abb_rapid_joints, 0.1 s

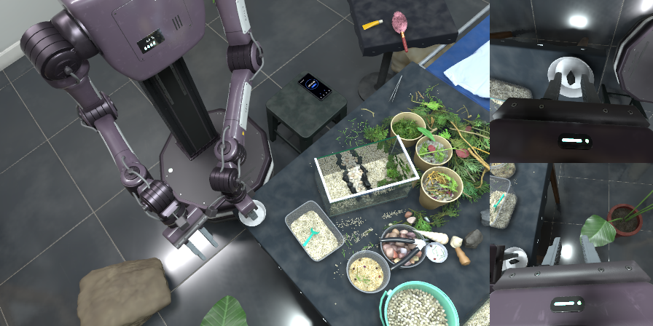R joints -17 3 7 112 -17 -52 3, 498 -247 148, 67 5 -74, 15 -99 7, 36. L joints 20 -6 -53 65 -2 -77 -38, 451 -81 32, 20 6 -98, -98 4 -20, 34. Torso joints 684. Camera 857 -195 1155, -43 16 -89, 62 77 -16
T_ROB_R: MoveAbsJ [-17.4,2.8,7.0,112.3,-16.7,-51.9,2.6], vmax, fine, tool0;
T_ROB_R: g_MoveTo 35.9;
T_ROB_L: MoveAbsJ [19.6,-6.1,-52.8,64.6,-2.0,-77.0,-37.5], vmax, fine, tool0;
T_ROB_L: g_MoveTo 34.2;
Set_torso [684.4];

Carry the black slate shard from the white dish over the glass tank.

T_ROB_L: MoveAbsJ [19.7,-6.2,-53.0,63.4,-1.9,-75.9,-37.5], vmax, fine, tool0;
